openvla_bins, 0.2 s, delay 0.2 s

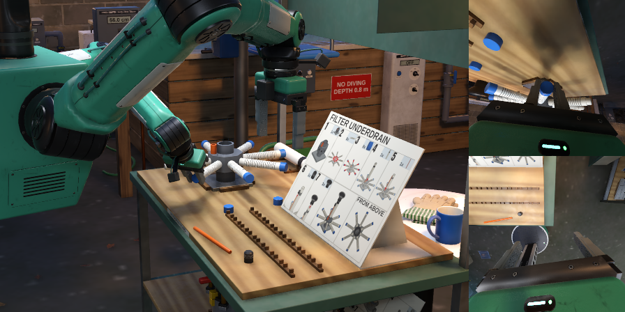R 89 -40 1360, 0 96 28, 53 24 -81, 110. L -108 64 1946, 25 57 78, -91 -12 38, 26. Base. Camera 698, -1 -96 -28

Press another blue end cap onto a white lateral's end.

128 128 128 128 128 128 255 128 128 127 128 128 128 1 128 128 128
